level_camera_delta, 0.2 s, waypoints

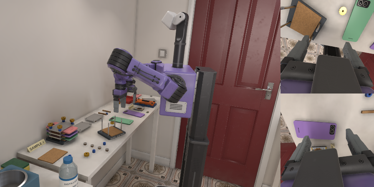R -66 461 1438, -1 100 -1, -97 0 22, 93. L -100 428 1182, 0 100 -1, 34 1 94, 90. Base. Camera 566, 2 27 96, 100 -6 0

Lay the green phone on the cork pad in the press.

R526506581501528499500 L510517575501500500500 B500500500
